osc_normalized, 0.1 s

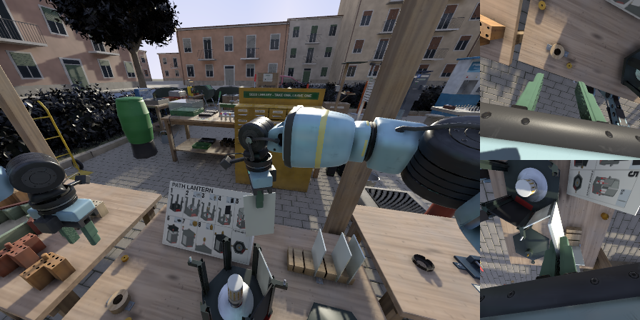R 510 -39 1104, -1 -8 -100, 99 13 -2, 3. L 413 428 1050, 1 0 -100, -4 -100 0, 50. Base. Camera 150 4 1432, 88 3 -47, 4 -100 0

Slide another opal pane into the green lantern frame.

[-0.023, 0.097, -0.023, -0.010, -0.012, -0.131, 1.00, 0.000, 0.000, 0.000, 0.000, 0.000, 0.000, 0.08, 0.000, 0.000, 0.000]
